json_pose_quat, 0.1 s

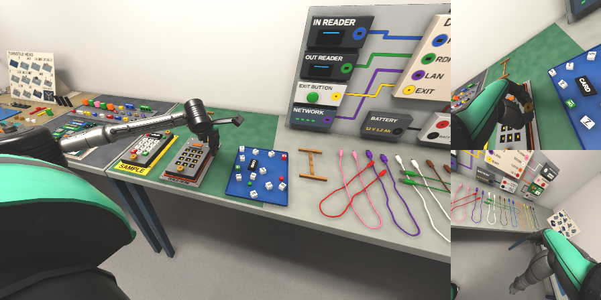R 288 -398 363, -1 1 -100, 94 -34 -1, 96, tips 15 -12 123, 21 106 124, 4 106 125, -13 107 122, -28 104 102. L 495 367 83, 0 -2 -100, -87 -50 1, 16, tips 15 -31 124, 24 -61 125, 7 -61 125, -10 -41 57, -22 -41 51. Base. Camera 96 47 504, 64 43 -64, 54 -84 -3
{"right": {"position": [0.288, -0.398, 0.363], "rotation": [0.005, -0.817, -0.576, 0.002], "gripper": 0.096, "thumb": [0.015, -0.012, 0.123], "index": [0.021, 0.106, 0.124], "middle": [0.004, 0.106, 0.125], "ring": [-0.013, 0.107, 0.122], "little": [-0.028, 0.104, 0.102]}, "left": {"position": [0.495, 0.367, 0.083], "rotation": [0.008, 0.866, -0.499, 0.004], "gripper": 0.016, "thumb": [0.015, -0.031, 0.124], "index": [0.024, -0.061, 0.125], "middle": [0.007, -0.061, 0.125], "ring": [-0.010, -0.041, 0.057], "little": [-0.022, -0.041, 0.051]}, "base": [0.000, 0.000, 0.000]}

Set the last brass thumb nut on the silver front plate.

{"right": {"position": [0.289, -0.398, 0.362]}, "left": {"position": [0.511, 0.407, 0.082], "rotation": [0.006, 0.939, -0.345, 0.002], "gripper": 0.001, "thumb": [0.017, -0.044, 0.120], "index": [0.023, -0.054, 0.123], "middle": [0.006, -0.053, 0.122], "ring": [-0.011, -0.042, 0.056], "little": [-0.021, -0.041, 0.051]}}
